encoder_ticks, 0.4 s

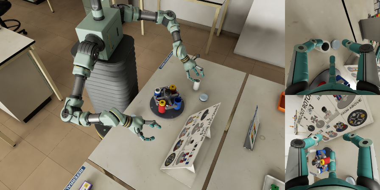R joints -5 58 20 109 -125 67 -31, 505 -470 230, 78 25 -58, -55 -18 -82, 63, tips 0 -39 147, 35 20 147, -35 20 147. L joints 79 26 -104 89 50 -61 -87, 673 92 131, 68 -14 -72, 70 -15 70, 58, tips 0 37 146, 32 -19 147, -32 -18 147. Torso joints 443. Base. Camera 644 -963 1159, -23 59 -78, 95 31 -4
1987,2710,2274,3289,627,2809,1696,63,0,-39,147,35,20,147,-35,20,147,2948,2346,867,3061,2622,1354,1063,58,0,37,146,32,-19,147,-32,-18,147,443,0,0,2048

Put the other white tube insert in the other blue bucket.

1987,2710,2273,3289,626,2809,1697,64,0,-39,146,35,19,147,-34,20,147,2937,2337,865,3031,2612,1376,1050,58,0,37,147,32,-19,147,-32,-19,147,443,0,0,2048
